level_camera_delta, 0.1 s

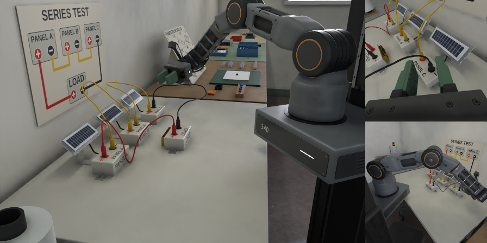R -70 290 1195, -66 29 -70, -73 0 69, 33. Base. Camera 427, 0 36 93, 100 1 0

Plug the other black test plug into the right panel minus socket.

R520450501500500500540
